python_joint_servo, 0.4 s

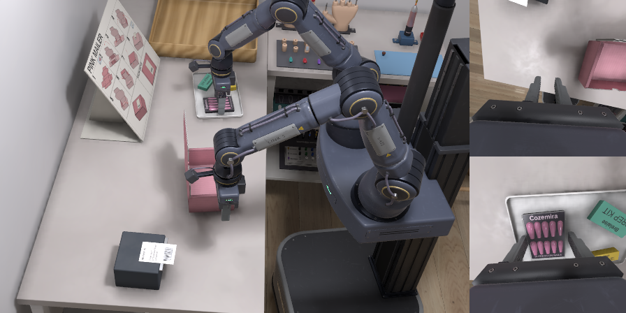R joints -19 46 -56 102 28 42 -44, 442 -353 17, 0 0 -100, 0 -100 0, 78. L joints -25 34 -28 89 -5 60 2, 506 206 136, 0 0 -100, -2 -100 0, 26. Torso joints 473. Base. Camera 705 1253 1393, -14 -69 -71, -99 15 5
right.servo_j([-0.335, 0.795, -0.978, 1.787, 0.486, 0.728, -0.772])
right.gripper.move(0.078)
left.servo_j([-0.434, 0.598, -0.497, 1.552, -0.088, 1.055, 0.036])
left.gripper.move(0.026)
torso.move(0.473)
base.move(0.000, 0.000, 0.000)

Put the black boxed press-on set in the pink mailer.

right.servo_j([-0.331, 0.800, -0.977, 1.778, 0.485, 0.736, -0.769])
right.gripper.move(0.075)
